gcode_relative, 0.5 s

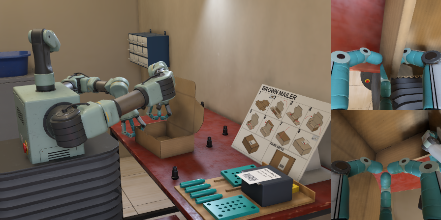R 542 183 106, 11 27 -96, -54 82 17, 10, tips 0 -15 133, 11 6 133, -11 6 133. L 440 218 28, 21 -20 -96, 63 -72 29, 8, tips 0 13 130, 12 -8 132, -7 -5 128. Base. Camera -209 -1326 604, 44 86 -26, 88 -47 -3

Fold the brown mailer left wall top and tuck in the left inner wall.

T1 G91 G1 X3.9 Y20.1 Z-3.7 A2.0 B0.1 C-1.2 S0.0
T1 M100 (thumb) 0.0 7.6 -0.4
T1 M100 (index) -4.4 -2.2 0.2
T1 M100 (middle) 5.2 -2.4 0.2
T2 G91 G1 X0.0 Y0.0 Z0.0 A0.0 B0.0 C0.0 S0.0
